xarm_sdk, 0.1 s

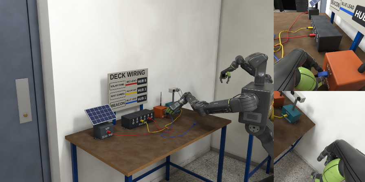R 359 -391 284, 0 1 -100, 100 0 0, 17, tips 15 24 124, 15 70 126, 6 44 74, -10 40 66, -21 39 60. L 684 44 51, 64 -5 -77, -8 -100 0, 0, tips 14 -37 124, 16 -60 126, 7 -45 63, -10 -43 56, -22 -42 51. Base. Camera -269 1786 692, 57 -79 -23, -81 -59 0
right.set_servo_cartesian([359.1, -390.8, 284.0, -179.8, -0.4, 90.1])
right.set_gripper_position(153)
right.move_thumb(15.2, 24.4, 124.4)
right.move_index(15.1, 69.9, 125.8)
right.move_middle(6.5, 43.5, 73.7)
right.move_ring(-9.8, 39.9, 66.0)
right.move_little(-21.4, 38.9, 59.9)
left.set_servo_cartesian([684.0, 43.5, 51.0, -180.0, -40.0, -4.8])
left.set_gripper_position(0)
left.move_thumb(14.3, -37.4, 123.7)
left.move_index(16.3, -59.8, 126.2)
left.move_middle(6.7, -44.9, 62.7)
left.move_ring(-10.3, -42.7, 56.1)
left.move_little(-22.1, -42.0, 51.2)
base.move(0.0, 0.0, 0.0)

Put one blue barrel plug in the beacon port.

right.set_servo_cartesian([360.5, -390.9, 283.4, -179.8, -0.5, 90.1])
right.set_gripper_position(151)
right.move_thumb(15.4, 25.0, 124.5)
right.move_index(15.2, 69.7, 125.7)
right.move_middle(6.5, 43.6, 73.9)
right.move_ring(-9.8, 39.9, 65.5)
right.move_little(-21.6, 38.8, 59.6)
left.set_servo_cartesian([682.7, 43.5, 49.6, -180.2, -40.0, -5.1])
left.set_gripper_position(2)
left.move_thumb(16.7, -56.9, 115.7)
left.move_index(19.6, -35.8, 116.1)
left.move_middle(6.7, -44.9, 62.6)
left.move_ring(-10.4, -42.8, 55.7)
left.move_little(-21.7, -42.1, 51.4)
base.move(-0.1, -0.1, 0.0)
